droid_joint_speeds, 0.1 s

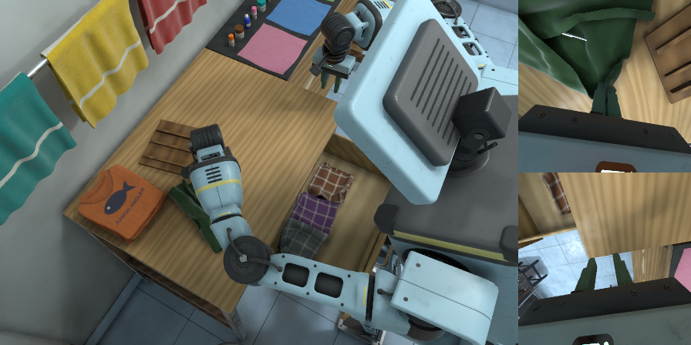R joints 114 59 -77 110 92 -100 -39, 472 -303 894, -6 0 -100, 100 0 -6, 30. L joints 108 16 -75 64 79 -90 99, 630 87 829, 0 -12 -99, 80 -60 8, 2. Torso joints 350. Base. Camera 263 494 1811, 24 -41 -88, -87 -48 -2

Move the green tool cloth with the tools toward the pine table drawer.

[-0.01, 0.10, 0.03, 0.11, -0.12, 0.11, -0.02, 0.73, 0.07, -0.16, -0.15, 0.00, 0.15, 0.16, 0.14, 0.97, -0.004, 0.000, 0.000, 0.00]
